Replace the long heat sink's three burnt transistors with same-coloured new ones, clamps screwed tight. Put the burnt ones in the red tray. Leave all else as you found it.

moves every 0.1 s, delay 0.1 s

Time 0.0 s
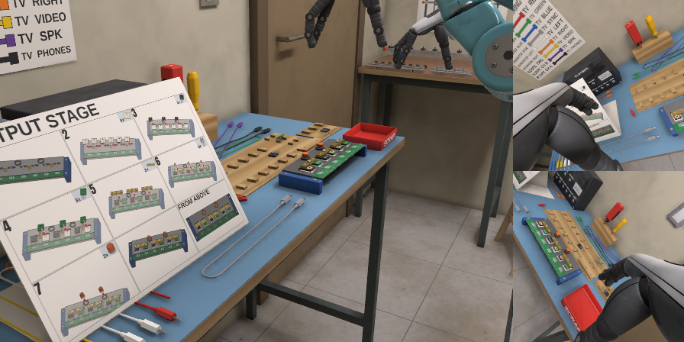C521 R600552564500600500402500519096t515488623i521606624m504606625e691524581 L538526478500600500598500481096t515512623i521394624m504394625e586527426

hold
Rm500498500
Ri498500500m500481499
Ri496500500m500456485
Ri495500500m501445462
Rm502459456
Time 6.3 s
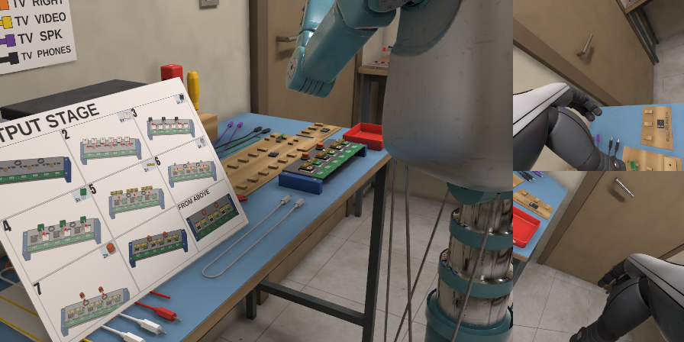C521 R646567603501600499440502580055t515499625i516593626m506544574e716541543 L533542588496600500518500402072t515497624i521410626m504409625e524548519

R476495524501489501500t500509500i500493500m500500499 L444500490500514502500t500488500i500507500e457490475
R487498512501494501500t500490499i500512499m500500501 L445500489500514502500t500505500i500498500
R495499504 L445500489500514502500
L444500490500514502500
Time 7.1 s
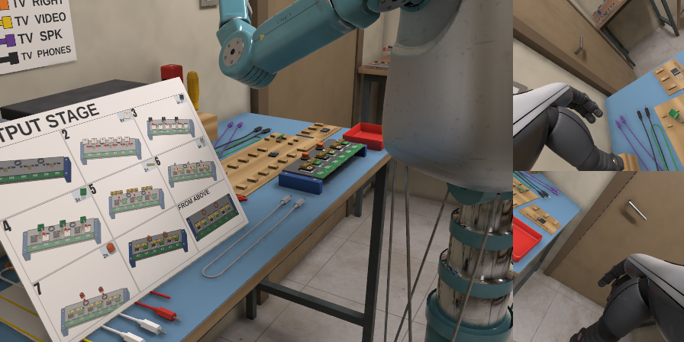C521 R636565614500600500427500569055t515499625i515595626m506544574e706542555 L485542580489599503477500403064t515493625i521414626m504413625e494537502

L445500490501514503500
L445500490501514503500
L447500490501513503500
L456500492501511502500
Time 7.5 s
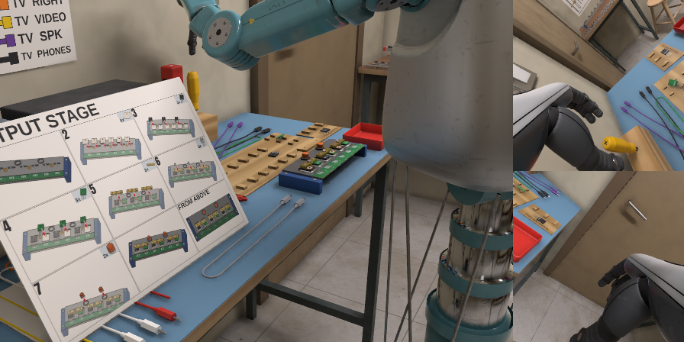C521 R636565614500600500427500569055t515499625i515595626m506544574e706542555 L461542576487599507457500410064t515493625i521414626m504413625e488527500

L467500494501508502500
L482501497500504502500
hold
hold
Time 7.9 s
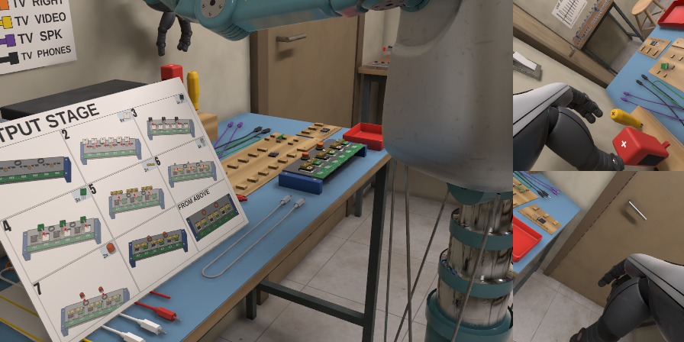C521 R636565614500600500427500569055t515499625i515595626m506544574e706542555 L447542574486599510446501416064t515493625i521414626m504413625e485515504

hold
L499510497
L498520494
L498530494
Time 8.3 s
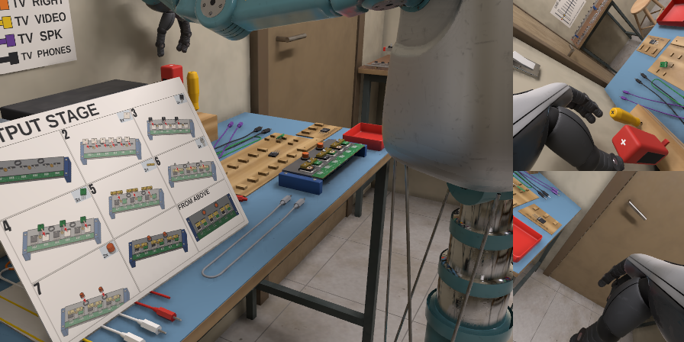C521 R636565614500600500427500569055t515499625i515595626m506544574e706542555 L446544574485598509446500416064t515493625i521414626m504413625e485516503

L498535497
L500537499
L500535500
L500529499
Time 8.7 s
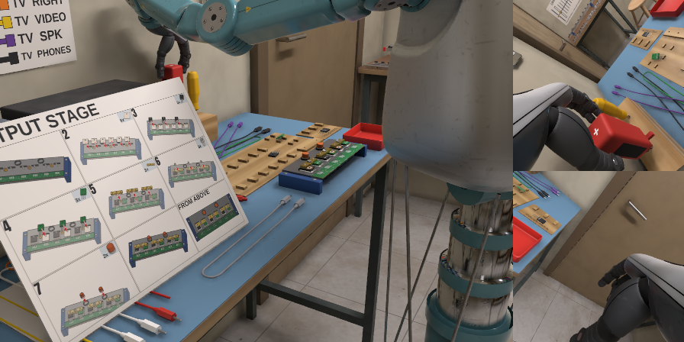C521 R636565614500600500427500569055t515499625i515595626m506544574e706542555 L446558572485598509447500415064t515493625i521414626m504413625e486523501

L500521500
L500517500
L500514500
L501508500
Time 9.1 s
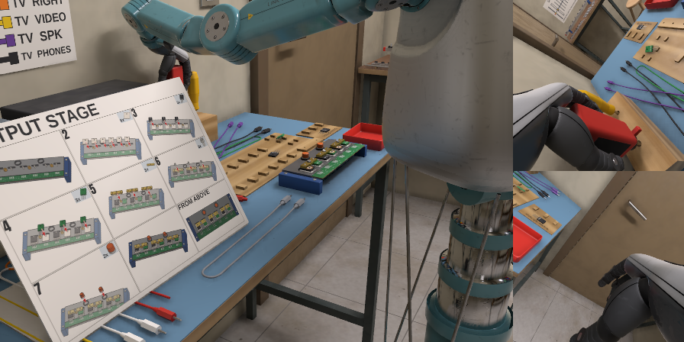C521 R636565614500600500427500569055t515499625i515595626m506544574e706542555 L446568572485598509447500415064t515493625i521414626m504413625e487526500

hold
L500501500
Lt500501500i500501500m500503500
Li500504500m500505500
Lm500505500
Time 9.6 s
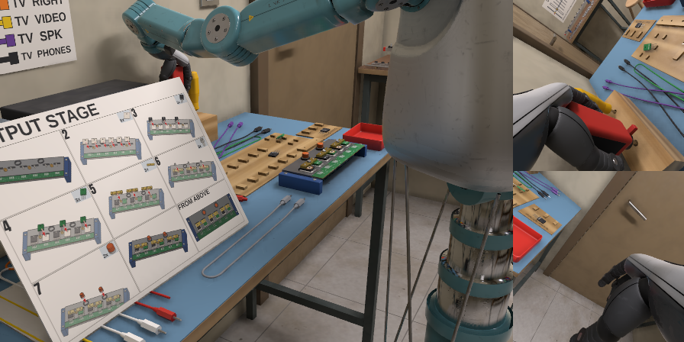C521 R636565614500600500427500569055t515499625i515595626m506544574e706542555 L446570572485598509447500415064t515493625i521414626m504414625e488527500

Lt500502500i500503500m500505500
Li500504500m500505500
Li500504500m500505500
Lt500501500i500505500m500505500
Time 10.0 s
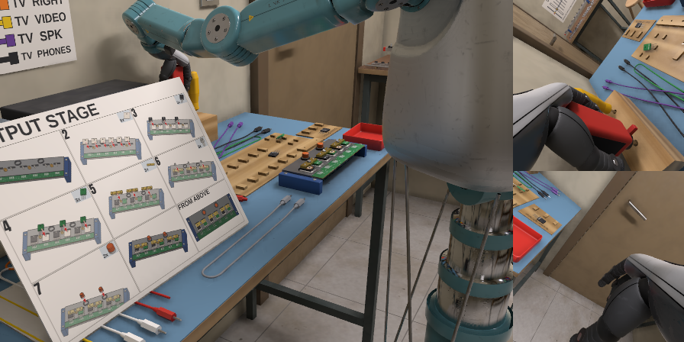C521 R636565614500600500427500569055t515499625i515595626m506544574e706542555 L446570572485598509447500415060t515494625i521418626m504420625e488527500

Li500505500m500505500
Lt500501500i500506500m500505500
Li500506500m500505500
Lt500501500i500507500m500501500
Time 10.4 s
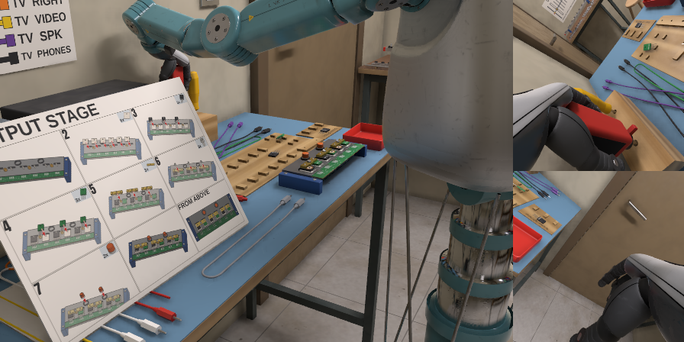C521 R636565614500600500427500569055t515499625i515595626m506544574e706542555 L446570572485598509447500415055t515495625i521425626m504426625e488527500

Li500502500
Lt501483499i500511497m500506498
Lt502466495i499521493m500512496
Lt503457490i499529489m500516494
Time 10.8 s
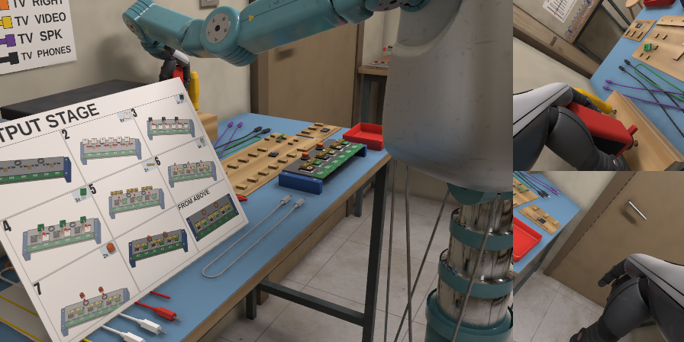C521 R636565614500600500427500569055t515499625i515595626m506544574e706542555 L446570572485598510447500415050t515493625i521428626m504428625e488527500

Lt502470492i499529489m500516494
Lt502465488i499536486m501523492
hold
hold
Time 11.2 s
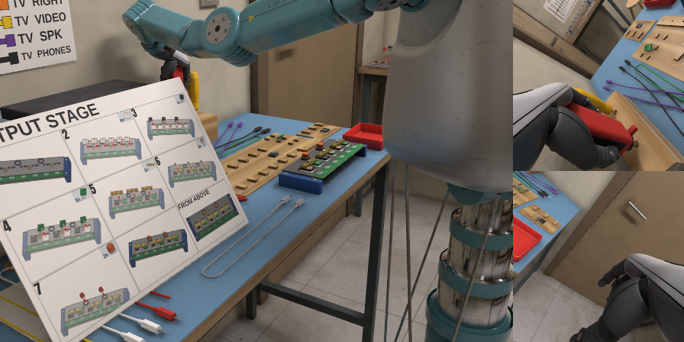C521 R636565614500600500427500569055t515499625i515595626m506544574e706542555 L446570572486598510447501416035t516481624i520430625m504431625e488527500

hold
L499488498
L499475498
L499463499
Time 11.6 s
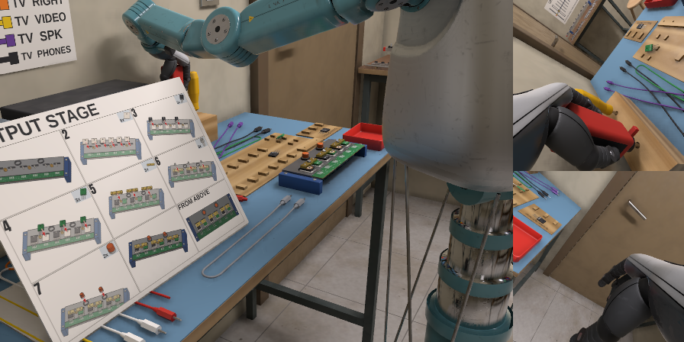C521 R636565614500600500427500569055t515499625i515595626m506544574e706542555 L446569572486598510446501416035t516482624i521432626m504432626e487527500

L500460499i499533486m500519492
L502456499
L506457498
L523470496
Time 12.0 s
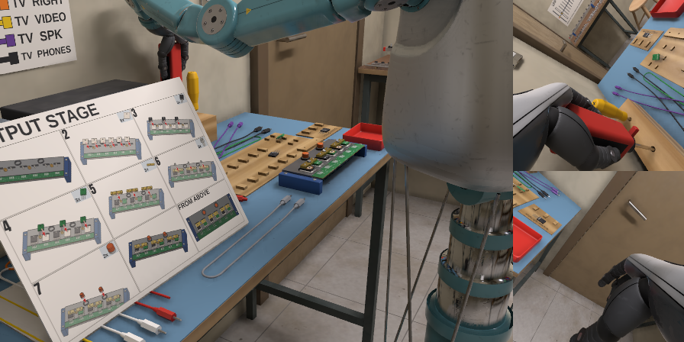C521 R636565614500600500427500569055t515499625i515595626m506544574e706542555 L446553572486598510447501415035t516483624i519433626m503434626e486522500

L541483494t501461487
L553494494
L556497496
L558499500t500461487
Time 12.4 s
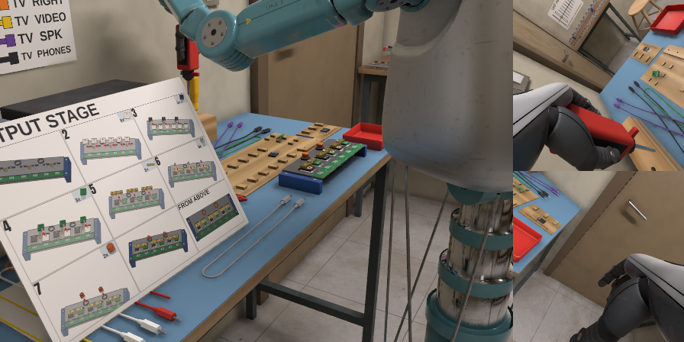C521 R636565614500600500427500569055t515499625i515595626m506544574e706542555 L461545569484598509447500415035t516484624i519433626m502434626e486530495

R499500500 L558499503
R491498498495499504500 L559499505e515520505
R481496495489498509500 L558499505500501499500e516518509
R469494493483498513500 L558498506e516514510
